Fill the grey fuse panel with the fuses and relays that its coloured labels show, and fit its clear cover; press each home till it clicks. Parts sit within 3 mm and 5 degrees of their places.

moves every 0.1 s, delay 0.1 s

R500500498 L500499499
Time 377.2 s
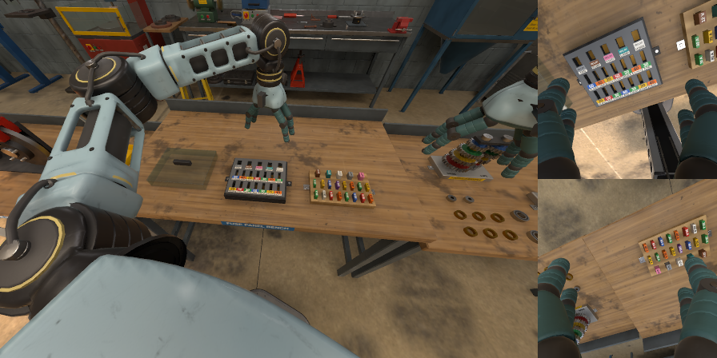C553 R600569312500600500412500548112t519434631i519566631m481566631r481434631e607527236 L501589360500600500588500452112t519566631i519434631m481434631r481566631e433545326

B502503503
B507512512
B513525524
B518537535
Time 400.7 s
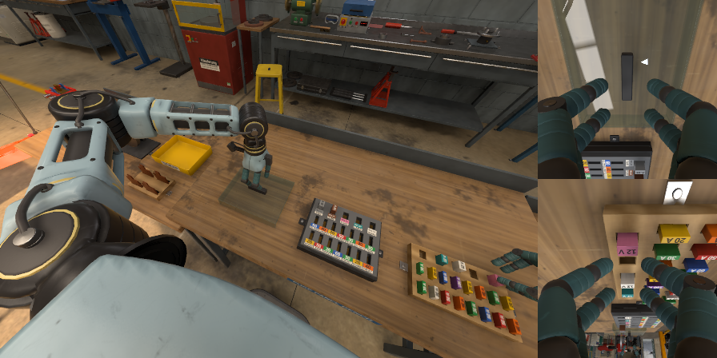C553 R651633268458589519459500409027t519478631i519522631m481522631r481478631e623561205 L492624339500600500542500591038t519527631i519473631m481473631r481527631e418557321

hold
hold
R499505500
R499511500
R499515500
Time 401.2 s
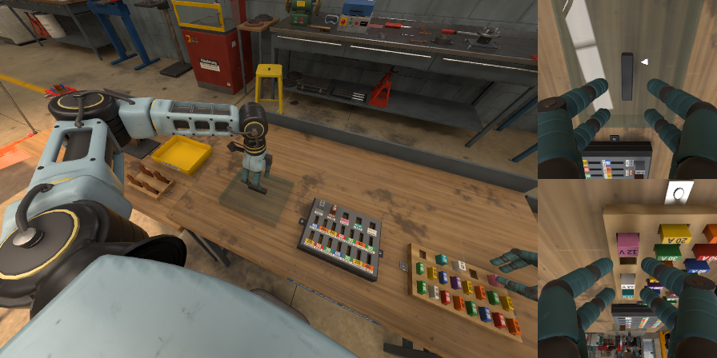C553 R651635269458589519459500409027t519478631i519522631m481522631r481478631e623561206 L492624339500600500542500591038t519527631i519473631m481473631r481527631e418557321

R499514499t500505500i500495500m500496500r500505500
R499510499
Rt500502500i500499500m500498500r500502500
Rt500506498i500490497m500491498r500510497
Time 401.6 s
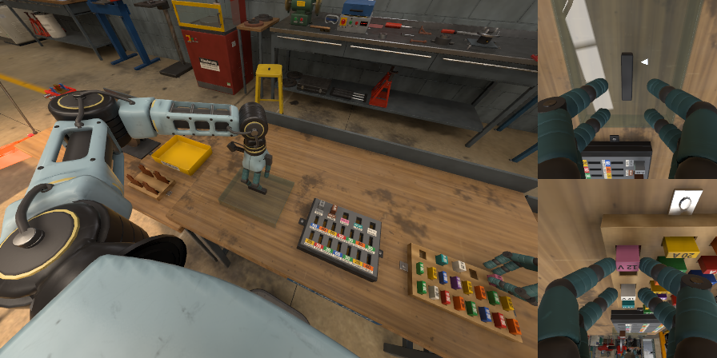C553 R651638268458589519459500409021t519482631i519519631m481519631r481482631e623563207 L492624339500600500542500591038t519527631i519473631m481473631r481527631e418557321

R499498499t500512495i500480492m500482493r500518492
R499488499t500514494i500478490m500480491r500520490
R498475500t500511496i500482492m500489495r500511495
R490461504t500509497i500484494m500497499r500503499
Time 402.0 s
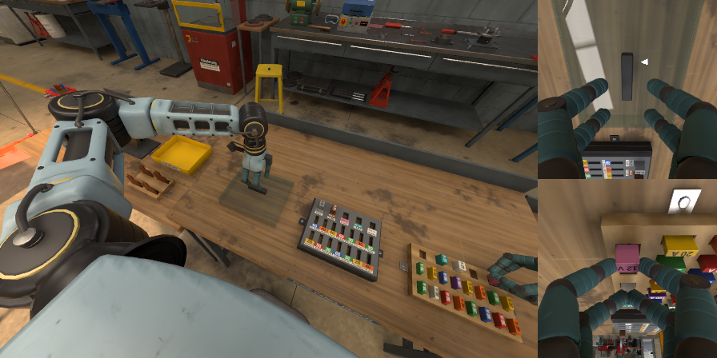C553 R651634269459589519458500409017t519484630i519517631m481506626r481494626e623562205 L492624339500600500542500591038t519527631i519473631m481473631r481527631e418557321

R480454508t500508498i500487496m500499501r500501501
R464463517t500507498i500488496m500501501r500500501
R451478524t500506499i500490497m500502501r500498501
R442492529t500504499i500492497m500504501r500496501
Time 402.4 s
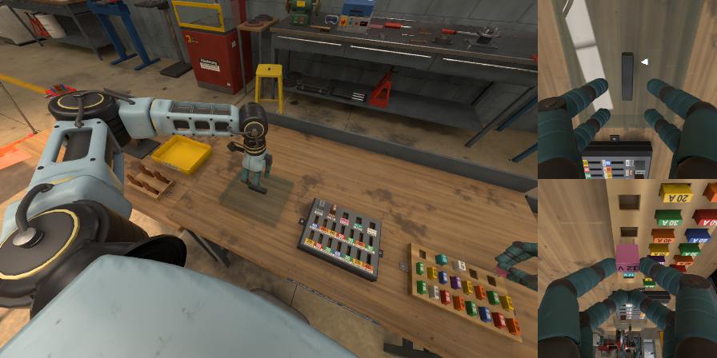C553 R638622275459589519458500409018t519483631i519518631m481508628r481493628e623557200 L492624339500600500542500591038t519527631i519473631m481473631r481527631e418557321

R439497531t500503499i500494498m500505501r500495501
R438499532t500503499i500495499m500505502r500495502
R437499531t500502500i500496499m500504502r500496502e502497515
R437500531t500503499i500495499m500502501r500498501e500496519
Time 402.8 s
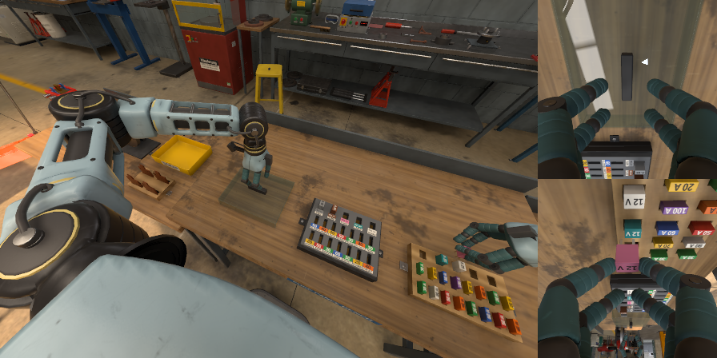C553 R620622285459589519459500409020t519482631i519518631m481513630r481488629e623557202 L492624339500600500542500591038t519527631i519473631m481473631r481527631e418557321

R437499531e499496525
R438500531t500503499i500496499m500501500r500499500e499498528
R438500531e497498533
R438500531t500502500m500502501r500498501e495496538
